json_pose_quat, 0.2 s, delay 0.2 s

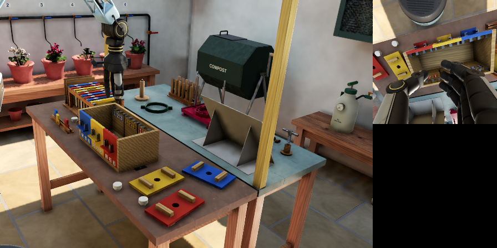R 610 188 314, 0 0 -100, 0 100 0, 27, tips 0 -28 179, 30 23 179, 0 23 179, -30 23 179. Base. Camera 315 -1303 832, 36 84 -40, 93 -37 7
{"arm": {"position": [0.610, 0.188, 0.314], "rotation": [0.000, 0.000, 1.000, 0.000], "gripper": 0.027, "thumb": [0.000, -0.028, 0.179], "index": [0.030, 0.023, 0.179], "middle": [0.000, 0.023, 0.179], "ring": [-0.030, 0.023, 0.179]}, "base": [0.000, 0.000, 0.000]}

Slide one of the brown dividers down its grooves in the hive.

{"arm": {"position": [0.610, 0.189, 0.313], "gripper": 0.020, "thumb": [0.000, -0.022, 0.176], "index": [0.030, 0.021, 0.178], "middle": [0.000, 0.021, 0.178], "ring": [-0.030, 0.021, 0.178]}, "base": [0.009, 0.000, 0.089]}
